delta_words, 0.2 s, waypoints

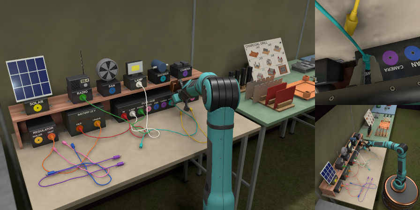R 95 770 1570, -38 68 62, -85 -1 -52, 12. Base. Camera 819, 0 45 89, 100 1 0

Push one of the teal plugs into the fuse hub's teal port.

R left 7 away 11 tipaway 1 close 12 B500500500
